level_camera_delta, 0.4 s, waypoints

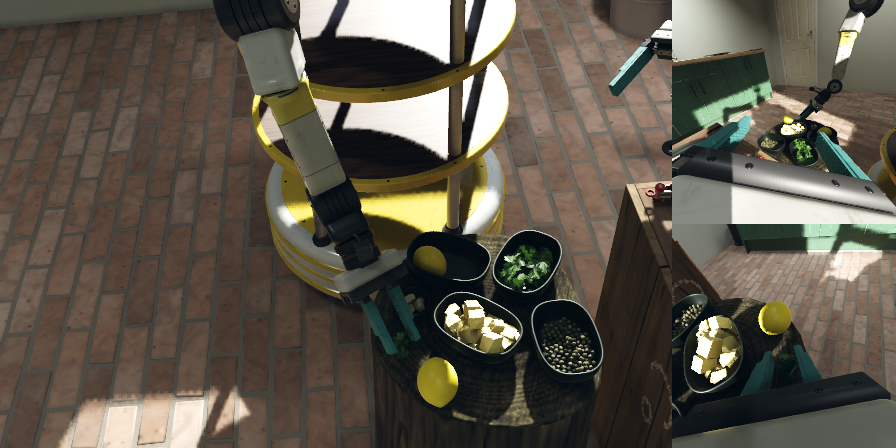R 11 1123 809, 37 71 -60, -85 0 -53, 36. L 428 840 1068, -70 28 -66, -56 36 75, 110. Camera 1166, -6 72 69, 100 9 0

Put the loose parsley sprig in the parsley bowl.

R517427508501490500499 L500500500
